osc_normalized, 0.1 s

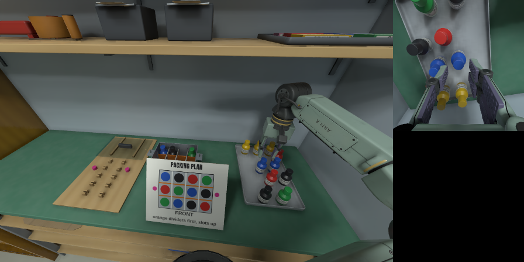R 668 -235 123, 0 0 -100, 20 98 0, 38. Base. Camera 243 9 527, 80 9 -60, 11 -99 0

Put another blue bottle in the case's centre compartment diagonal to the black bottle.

[0.000, 0.001, -0.056, 0.000, 0.000, 0.000, 0.36, 0.000, 0.000, 0.000]
